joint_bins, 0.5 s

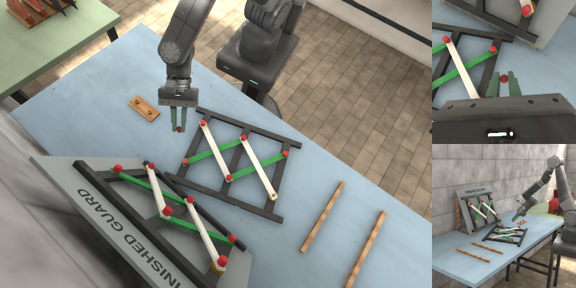R joints 12 33 101 64 27 86, 548 -35 922, 57 30 -77, 47 -88 0, 16. Torso joints 456. Camera 794 208 1564, -37 -17 -91, -52 85 5

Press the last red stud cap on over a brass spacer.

74 130 124 126 121 140 0 128
